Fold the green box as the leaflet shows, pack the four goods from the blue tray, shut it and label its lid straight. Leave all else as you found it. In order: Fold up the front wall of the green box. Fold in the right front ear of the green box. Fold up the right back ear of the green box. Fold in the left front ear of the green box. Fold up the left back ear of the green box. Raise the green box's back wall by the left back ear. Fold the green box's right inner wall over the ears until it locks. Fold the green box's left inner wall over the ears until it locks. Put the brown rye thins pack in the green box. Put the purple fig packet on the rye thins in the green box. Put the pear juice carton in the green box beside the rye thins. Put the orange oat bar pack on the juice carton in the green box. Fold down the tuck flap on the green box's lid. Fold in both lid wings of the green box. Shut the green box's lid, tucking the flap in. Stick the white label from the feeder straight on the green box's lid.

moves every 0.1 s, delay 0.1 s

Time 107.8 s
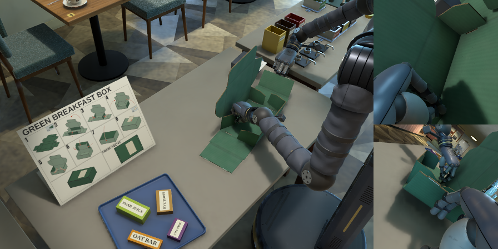C546 R607758567477592467446460426050t515515624i523580626m506580625r490540565l479539559e680672580 L550762505470593520513525404000t508457621i520464620m503446626r490456556l478458551e592711398

R487488483t500499500
R488481485500501500500i500501500m500501500
R488479485
R488480485499500500500m500502500
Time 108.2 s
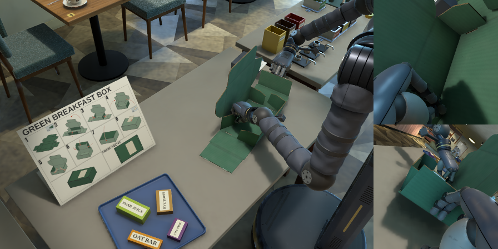C546 R602756560476591466447458426049t515515624i524579626m506578625r490540566l479539559e680670581 L550762505470593520513525404000t508457621i520464620m503446626r490456556l478458551e592711398

R486482483
R485484482
R485487480
R484489480
